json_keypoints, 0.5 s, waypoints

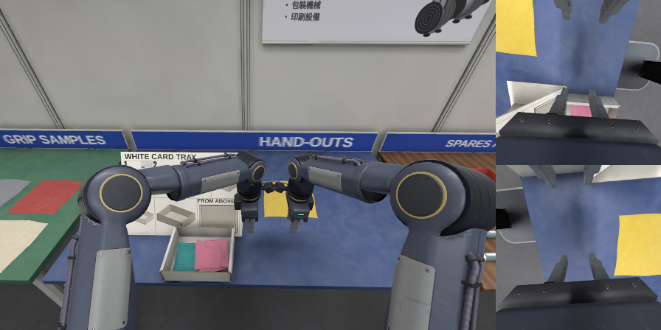R 530 -139 922, 0 4 -100, 100 0 0, 41. L 530 -9 923, -1 -3 -100, -100 0 1, 39. Base. Camera 60 -1 1512, 80 0 -61, 0 -100 0
{"right": {"points": [530.1, -143.9, 1041.7, 499.8, -139.0, 921.7, 561.2, -139.0, 921.9]}, "left": {"points": [531.2, -4.8, 1042.7, 500.3, -8.6, 923.1, 559.5, -8.7, 922.5]}, "base": [0.0, 0.0, 0.000]}

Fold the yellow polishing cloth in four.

{"right": {"points": [532.4, -162.5, 1042.1, 502.7, -161.7, 921.8, 564.1, -161.3, 922.3]}, "left": {"points": [532.3, -24.5, 1043.2, 500.7, -25.1, 923.3, 562.9, -24.6, 923.1]}}
